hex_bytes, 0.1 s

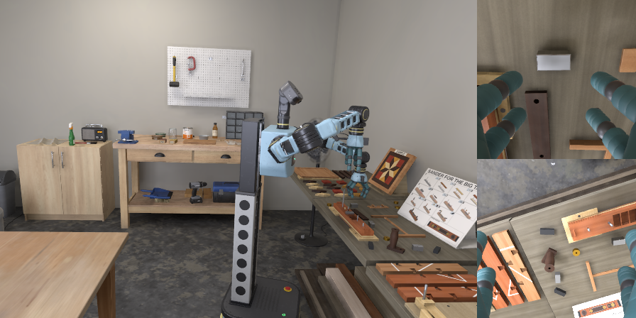R 504 308 1390, 0 100 0, 23 0 97, 112, tips 19 -66 131, 19 66 131, -19 66 131, -19 -66 131. L 708 579 1822, 0 100 -1, 100 0 9, 56, tips 19 36 131, 19 -36 131, -19 -36 131, -19 36 131. Base. Camera 660, 1 21 98, 100 -4 0

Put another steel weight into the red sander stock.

8008008008008008000008008008008008008008008008008008008007F97EF8968018007E47E9800800800800800800800800800800800800800800800
